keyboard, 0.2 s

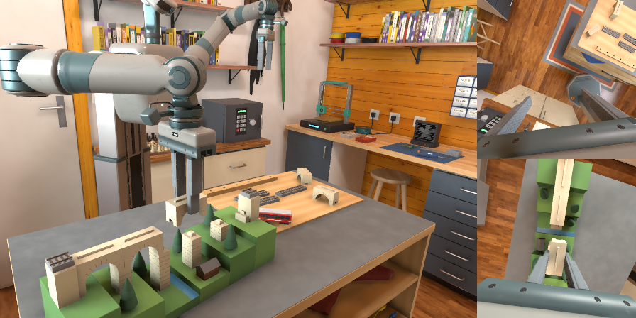R -96 294 633, 0 100 1, -70 -1 71, 36. L 123 36 1612, 0 100 0, -35 0 -94, 128. Base. Camera 470, 1 29 96, 100 -4 0

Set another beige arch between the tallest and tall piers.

R> a6 f12 s13 x36
